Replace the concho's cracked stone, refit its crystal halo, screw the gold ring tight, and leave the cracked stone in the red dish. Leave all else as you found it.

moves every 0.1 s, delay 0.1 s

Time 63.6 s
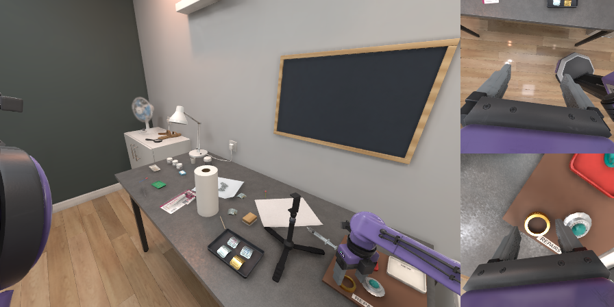C521 R595648351500600500599500512066e618581271 L404549323527592527565503424094e460517268

hold
hold
hold
hold
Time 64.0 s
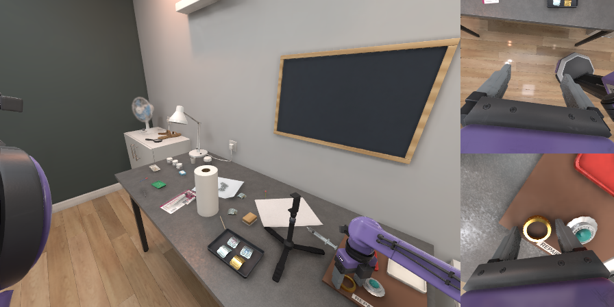C521 R595652351500600500599500512066e618583271 L404549323527592527565503424094e460517268

R500500500500500499460
R500500500500500499460
R500499500500500500460
R500499500500500500490
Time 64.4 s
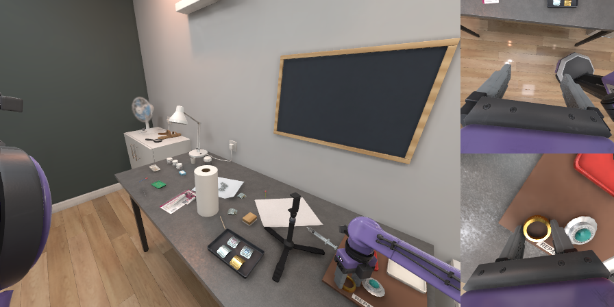C521 R595652351500600500599500512049e617583271 L404549323527592527565503424094e460517268

R500497500500500500490
R500494500500500500490
R501488500500497500500
R503482500500492500500
